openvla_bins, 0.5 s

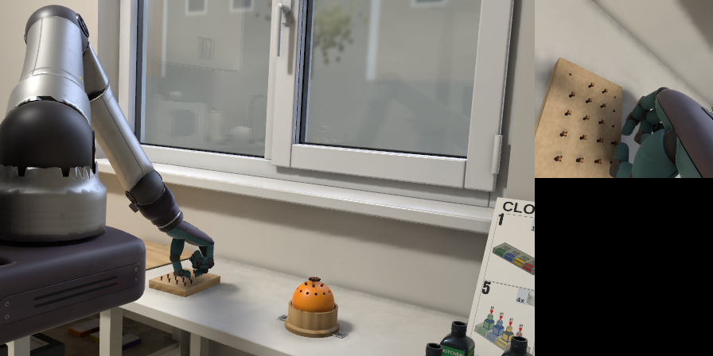R -161 221 1264, 5 100 -2, 80 -3 60, 3, tips 18 34 107, 18 60 108, 6 43 74, -10 41 66, -21 39 59. Base. Camera 410, 5 -99 -12

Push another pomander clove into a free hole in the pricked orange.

127 133 128 127 128 128 7 128 128 128 128 128 128 128 128 128 128 128 128 128 128 128 128 128 128
